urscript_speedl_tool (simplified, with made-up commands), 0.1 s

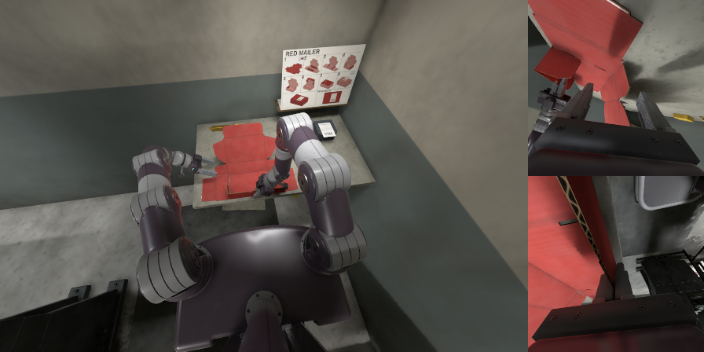R -36 822 382, -49 87 -5, 14 2 -99, 7. L -272 788 512, 76 64 11, -30 20 93, 78. Base. Camera 858, 0 86 51, 100 0 0

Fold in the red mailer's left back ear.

right: speedl(in_tool([0.002, 0.003, -0.003, 0.00, 0.00, 0.00]), a=5)
right: rq_move(255)
left: speedl(in_tool([0.005, 0.005, 0.120, 0.00, 0.00, 0.00]), a=5)
left: rq_move(43)
set_base([0.000, 0.000, 0.00])
